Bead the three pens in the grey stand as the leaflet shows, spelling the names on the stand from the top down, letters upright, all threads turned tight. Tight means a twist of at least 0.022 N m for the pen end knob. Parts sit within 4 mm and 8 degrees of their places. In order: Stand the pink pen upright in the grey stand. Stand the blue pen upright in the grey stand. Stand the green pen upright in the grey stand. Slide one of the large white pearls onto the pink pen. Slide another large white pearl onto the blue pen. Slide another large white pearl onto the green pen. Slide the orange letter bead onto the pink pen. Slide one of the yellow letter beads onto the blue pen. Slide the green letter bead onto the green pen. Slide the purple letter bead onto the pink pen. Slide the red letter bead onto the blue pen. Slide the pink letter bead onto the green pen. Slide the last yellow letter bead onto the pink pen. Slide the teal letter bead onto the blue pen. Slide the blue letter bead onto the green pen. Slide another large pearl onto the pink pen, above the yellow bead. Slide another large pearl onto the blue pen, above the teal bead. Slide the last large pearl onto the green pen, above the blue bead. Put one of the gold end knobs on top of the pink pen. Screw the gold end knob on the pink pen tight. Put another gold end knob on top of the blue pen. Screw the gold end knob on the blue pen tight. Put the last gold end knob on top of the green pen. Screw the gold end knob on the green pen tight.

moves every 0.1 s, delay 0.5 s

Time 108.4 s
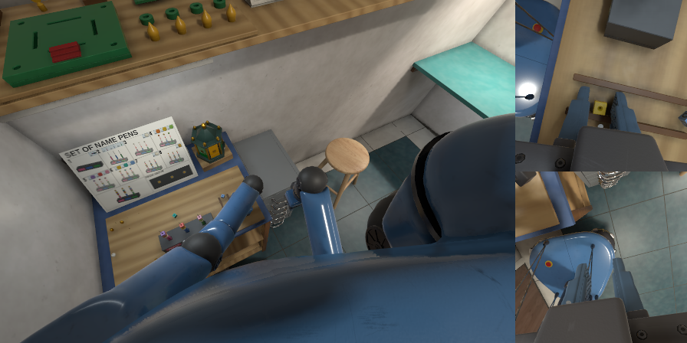C560 R534684322497600509594500535028e551649241 L474727324461590478451500587028e467636273

hold
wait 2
L500490500
L498479500500501500500
L491470497499507500500
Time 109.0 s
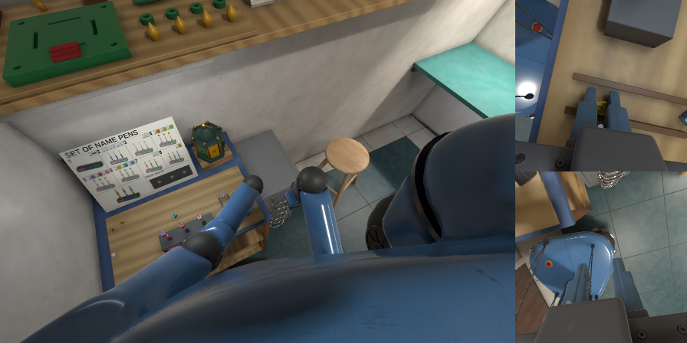C560 R534684322497600509594500535028e551649241 L474727324461590479451500587014e467636273

L484465494499513500500
L478461492500517500500
L474456491500520501500
L471453490499523501500
L469450489499525501500
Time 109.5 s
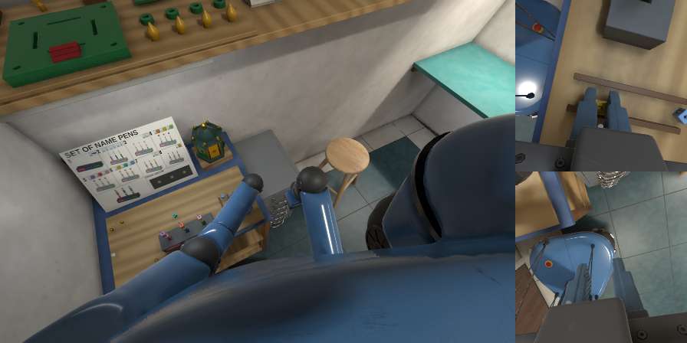C560 R534684322497600509594500535028e551649241 L474722324461590479452500588014e466638270

L466453488500528501500
L461463487500533501500
L457476485500536502500
L455490484500538502500
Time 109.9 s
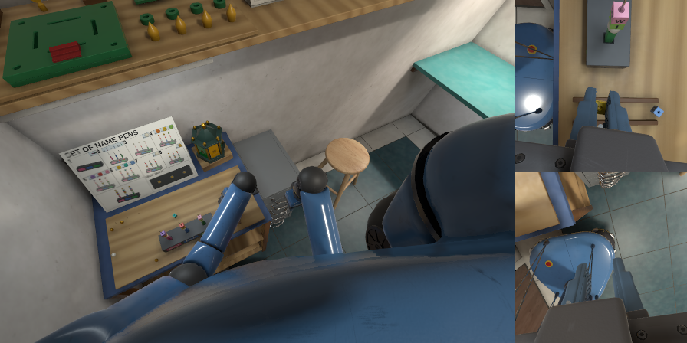C560 R534684322497600509594500535028e551649241 L465705322458590490475500597014e458646255

L456499484500538501500
L458503484500537501500
L459504484500535501500
L461504484501529501500
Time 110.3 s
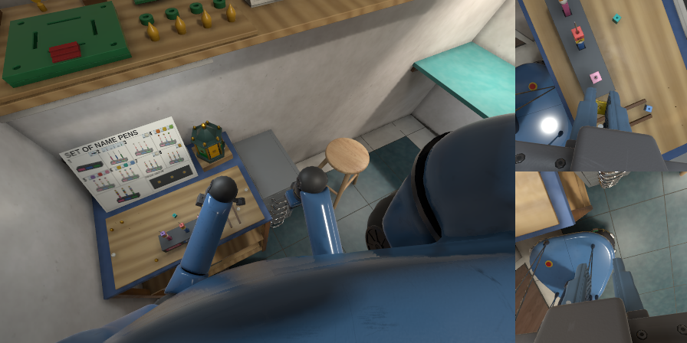C560 R534684322496600509594500535028e551649241 L450686317458590508518499598014e450651238

L464503485501521501500
L472502488500511501500
L482501492500504501500
L491500497
